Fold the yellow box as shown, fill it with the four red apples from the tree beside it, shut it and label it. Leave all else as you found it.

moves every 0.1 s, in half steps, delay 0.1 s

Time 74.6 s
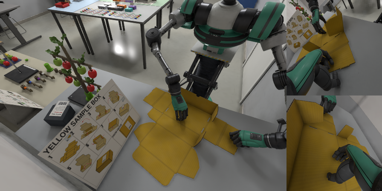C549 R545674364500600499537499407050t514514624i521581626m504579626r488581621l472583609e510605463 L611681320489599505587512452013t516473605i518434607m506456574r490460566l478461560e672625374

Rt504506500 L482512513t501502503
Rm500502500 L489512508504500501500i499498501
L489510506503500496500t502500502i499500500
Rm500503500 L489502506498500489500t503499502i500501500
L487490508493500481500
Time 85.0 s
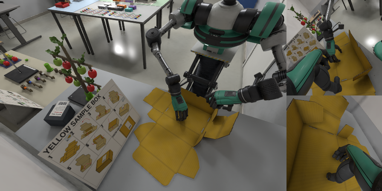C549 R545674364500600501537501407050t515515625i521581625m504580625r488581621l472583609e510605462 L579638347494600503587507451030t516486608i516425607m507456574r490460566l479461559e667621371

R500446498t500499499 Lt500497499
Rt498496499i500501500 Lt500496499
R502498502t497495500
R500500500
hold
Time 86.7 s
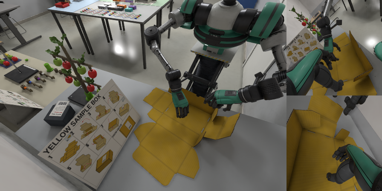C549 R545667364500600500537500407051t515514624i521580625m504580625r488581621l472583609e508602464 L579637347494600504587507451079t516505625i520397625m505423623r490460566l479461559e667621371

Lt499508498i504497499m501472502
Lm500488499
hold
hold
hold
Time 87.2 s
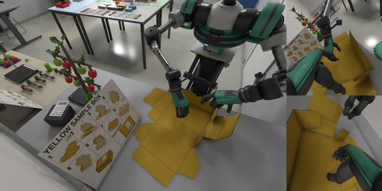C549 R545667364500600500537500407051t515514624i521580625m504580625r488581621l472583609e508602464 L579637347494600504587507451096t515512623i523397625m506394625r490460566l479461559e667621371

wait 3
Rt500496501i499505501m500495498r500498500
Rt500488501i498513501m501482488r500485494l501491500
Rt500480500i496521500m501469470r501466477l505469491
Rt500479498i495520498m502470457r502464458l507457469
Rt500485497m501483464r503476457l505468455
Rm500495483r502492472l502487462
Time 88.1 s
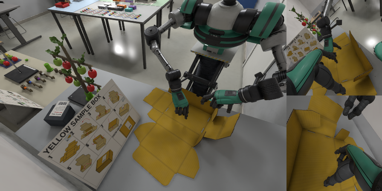C549 R545667364500600500537500407068t515490624i516604624m505544582r490541581l479539580e508602464 L579637347494600504587507451096t515512623i523397625m506394625r490460566l479461559e667621371

Rm501499492l500499482
Rt500499500i500501500r500500494l501500494
Rr500501495l500501497
hold
Rr500500498
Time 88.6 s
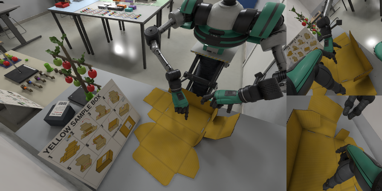C549 R545667364500600500537500407072t515487623i515606624m506543575r490540567l479539560e508602464 L579637347494600504587507451096t515512623i523397625m506394625r490460566l479461559e667621371

hold
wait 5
R474468526491494494500t500504501i500496501 L488502510500486498500t500489502i500503500m500505500
R447438552479488491500t500510502i500490502e451482589 L475506518498470498500t500484502i500509500m500510500
R447428565472490487500t500511501i500489501e450482610 L470506526499464496500t500483501i500510500m500512500
R468432564468496485500t500512500i500488498e464490610 L470506524499464496500t500488500m500512500
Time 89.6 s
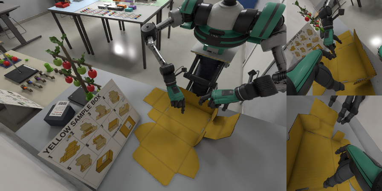C549 R538657372505599487542486410058t515496625i515596626m506543574r490540566l478539560e501600479 L575638350496600502594505467078t515498625i523406626m506403625r490460566l479461559e668623372

R486436561468502485500t500509497i500495500 L472508522499464496500t500489500i501507499m500512500
R496440562466506484500t500504499i500495497 L473508520498464498500t500487500i501510500m500512500
R498460575468506483500t500503498i500498499 L473508520498464498500t500485500i500511500m500512500
R497480583472506485500t500504502i500494500m500500499l501500499 L475508520499466496500i500512500m500512500
R498498577478504488500t500500501i500500499m500501500l501500500 L481516517499476496500t500497500i500512500m500512500
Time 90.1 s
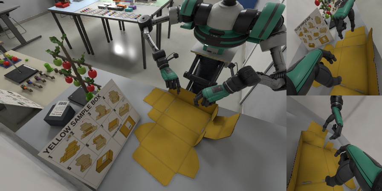C549 R536645387516591461535458416045t515505623i515588623m506543574r490540566l478539560e498598503 L568641355498600501600502497047t515481624i524418626m506420625r490460566l479461559e667625373

R498510562485502492500t500501500i500499500 L489522508500486498500t500499500i500507500m500505500
R497514554489502494500t500505500i500495499m500500499r500500499l500500499 L493526503500492500500t500498500i500506500m500504500
R500516553489502494500t500511500i500489500m500500497r500500497l500500497 L493526503500492500500t500496499i500503499m500502499
R501518547490502496500t500510500 L495532503t499500500i500502500m500501500
R504522541492502497500t500494499i500507499m500500501r500500501l500500501 L499540504500498500500t500496499i500503499m500502499
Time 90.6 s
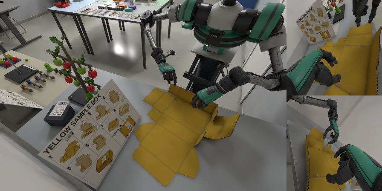C549 R536647403520583448530444422034t515513624i515579623m506544572r490540564l479539558e502598524 L565647357500600501600500509031t515476624i524430625m506429625r490460566l479461559e666627375

R504524537492500497500t499491497l500500502 L500544500t501487497i499507498m500506498r500500497l500499498
R504526537492500497500 L500546498t500499500i500501500m500501500r501500500l500499500
R509534534494500497500t500497498l500500501 L500552500t500504501i500498501r500500501l500500501
R525564524 L500574500
R537578508t502499500e538572506 L500590500
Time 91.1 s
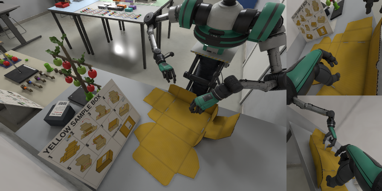C549 R539657413522579443528439426045t515506621i515588622m506544574r490540566l479539559e511608536 L565663357500600501600500509029t515475624i524431625m506431625r490460566l478461560e668632379

R538548478t499500500 L500584500t500501500i500499500
R533510459t499500500 L502566500
R517494470500500502500 L502550500
R506496491t499500500 L500536500
Lt499500500
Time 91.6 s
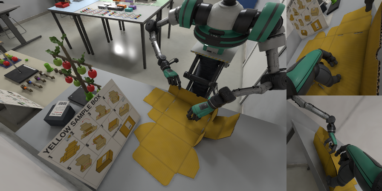C549 R546662407521579442528438426045t514506621i515588622m506544574r490540566l478539560e512615530 L565676357499600500600501509032t516478624i524431625m506431625r490460567l478461560e669635383

L504536501500500498500t500496500i500501500m500501500r500500499l501500499
Lt500490499i500504500m500504499r500500497l501500497
Lt501483497i500507499m500507498
Lt501480496i499508499m500507498r500500497l501500497
L504536501t501482497m500504499r500500497l501500497
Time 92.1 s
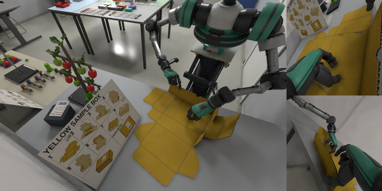C549 R546663407521579442528438426045t514506621i515588622m506544574r490540566l478539560e512615530 L565676357499600500600501510029t516478624i524431625m506436623r490460564l479461557e668635383

R497502493 Lt501486497i499506499m500499500r500500497
R497502491 Lt500501500i500501500m500497501r500500497l500500498
R499500494 Lt499507502i501497501m500496501r500500497l500500498
Lt499508503i501496502m500496502l500499498
Lt499510503m500496502r500499499l500499499
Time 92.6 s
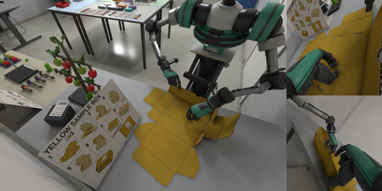C549 R545663407521579442528438426045t514506621i515588622m506544574r490540566l478539560e511616530 L564676357497600500599503510011t517462621i523436623m506436623r490460559l479461554e669636383

Li500496502m500496502r500498500l500499501
R488496486500496500500 Lt499511503r500499502l500500502
R469486467500490498500 Lt499511503i500496502r500500503l500500503
R461482449500482498500 Lt499511503i501496502m500496502
R470484445502472500500 Lr500500502l500501502
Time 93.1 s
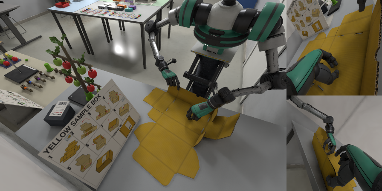C549 R542661403525579443531438428045t514506621i515588622m506544574r490540566l478539560e510616527 L564676357497600500599503510013t516464621i523435624m506435624r490459561l478460555e669636383

R484488447502466500500e489520429 Lr500500502
R496490447500464500500e492520422 Ll501501502
R510492447500464500500t498501500 Lt498511502i500495501
R522492449500466500500 Lr500500501
R538494453502470500500
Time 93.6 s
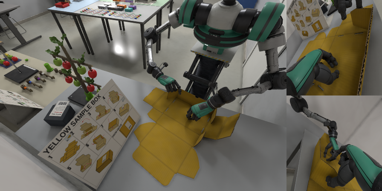C549 R542657389543578455554438443046t514505621i515588622m506544574r490540566l478539560e508623504 L564676357497600500600503510015t516465621i523435624m506435624r490459564l479461558e669635383

R558496457502476500500t498502499 Lt499511503
R568500468500484500500
R571508485
R556510495t499502499
R527506498t500503499e500500500
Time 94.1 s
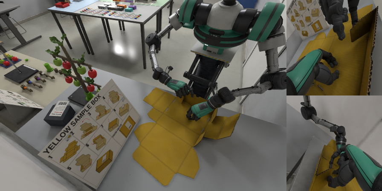C549 R557658383548579461561438450045t512506620i515588622m506544574r490540566l478539560e511626493 L564676357497600500600503509015t516465621i523435623m506434624r490459564l479461558e669635383

hold
Rt500503500
Rt500503500
hold
hold
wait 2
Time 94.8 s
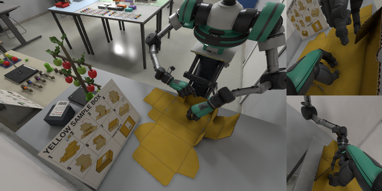C549 R559658383548579461561438450040t511511620i515588622m506544574r490540566l478539560e511626493 L564676357497600500600503509015t516465621i523435623m506434624r490459564l479461558e669635383

R500504498t501500500
hold
Rt501499500
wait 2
R459498493504506503500t503500497i500494492
R422496494507512507500t505507488i501488486
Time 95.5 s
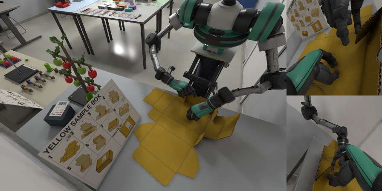C549 R558658383548579461561438450040t511510619i515588622m506544574r490540566l478539560e510626494 L564676357497600500600503509015t516465621i523435623m506434624r490459564l479461558e669635383

R416496505512518512500t505509487i501489487
R431500513514524514500t503508491i501490493
R439504513516528515500t501508496i501491498e471454532
R441506505518526515500t500504499i500495500
R436508494518524515500i500496500
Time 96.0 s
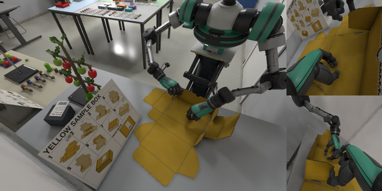C549 R540658386532587462556451434022t517520607i517572608m506544574r490540566l478539560e505618500 L564676357497600499600503509015t516465621i523435623m506434624r490459564l479461558e669635383

R431512485518520513500i500498500
R424518472517514511500t500501500
R415524460513508508500t501503500
R410526453511506508500i501496499
R412528454511508508500i500499500e508496436
